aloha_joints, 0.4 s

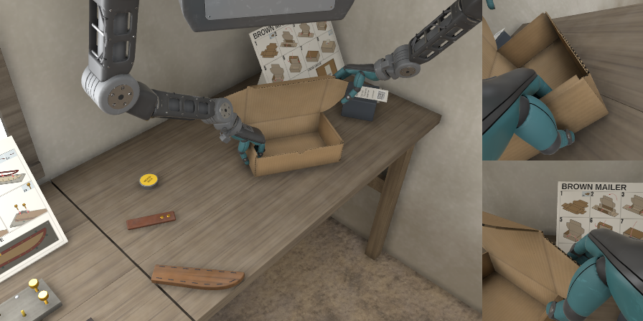R joints -22 72 -40 94 2 28 73, 257 -329 168, -10 57 -82, 92 36 14, 44, tips 15 18 124, 21 78 125, 4 77 126, -12 77 121. L joints -3 18 -63 79 35 -29 -45, 176 -40 17, 1 -1 -100, -9 100 -1, 4, tips 15 -32 124, 22 -51 124, 5 -52 124, -13 -52 122. Torso joints 652. Base. Camera -913 240 966, 74 -17 -65, -21 -98 1
[-0.060, 0.313, -1.093, 1.372, 0.603, -0.507, -0.787, 0.04, 0.015, -0.032, 0.124, 0.022, -0.051, 0.124, 0.005, -0.052, 0.124, -0.013, -0.052, 0.122, -0.392, 1.263, -0.694, 1.644, 0.032, 0.491, 1.280, 0.46, 0.015, 0.018, 0.124, 0.021, 0.078, 0.125, 0.004, 0.077, 0.126, -0.012, 0.077, 0.121, 0.652, 0.000, 0.000, 0.000]

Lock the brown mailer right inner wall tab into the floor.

[-0.061, 0.312, -1.092, 1.356, 0.602, -0.499, -0.788, 0.00, 0.017, -0.053, 0.116, 0.021, -0.045, 0.122, 0.005, -0.047, 0.122, -0.012, -0.046, 0.120, -0.332, 1.297, -0.763, 1.727, -0.012, 0.392, 1.383, 0.44, 0.015, 0.018, 0.124, 0.022, 0.074, 0.125, 0.004, 0.077, 0.126, -0.012, 0.076, 0.121, 0.651, 0.000, 0.000, 0.000]
